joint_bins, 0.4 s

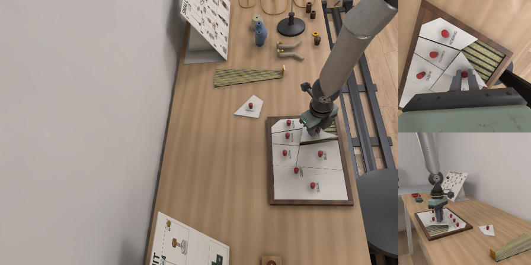R joints -7 33 -10 136 10 9 46, 394 -27 53, 5 -7 -100, -84 -54 0, 14. Torso joints 530. Base. Camera 552 694 1062, 19 -58 -80, -98 -8 -17

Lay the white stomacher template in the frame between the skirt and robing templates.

130 133 131 128 129 122 127 0 128 128 128 128
